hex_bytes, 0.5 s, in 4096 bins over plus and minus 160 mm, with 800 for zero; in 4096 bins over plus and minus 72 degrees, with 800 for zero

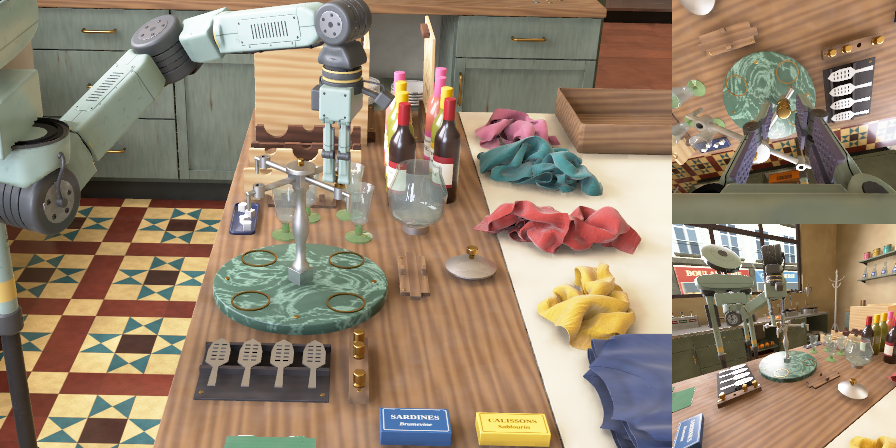R 16 589 1511, 0 100 0, -27 0 -96, 30. Base. Camera 858, 1 42 91, 100 -2 0

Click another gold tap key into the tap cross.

9499E96C97D074A4F6C08800800800
